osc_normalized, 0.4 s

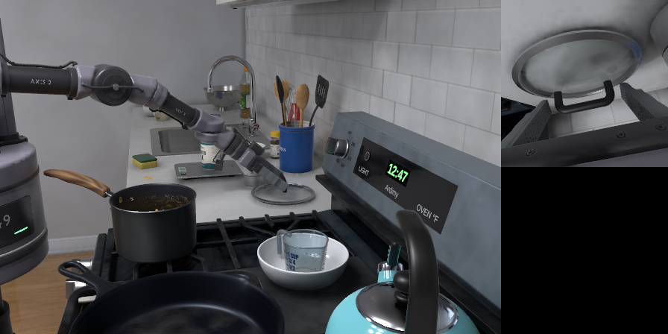R 436 703 964, 62 48 -62, -62 79 -1, 110. Camera 1148 -544 1424, -53 80 -28, 84 55 -1

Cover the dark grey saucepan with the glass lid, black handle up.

[0.024, 0.017, -0.020, 0.000, 0.000, 0.000, -1.00]
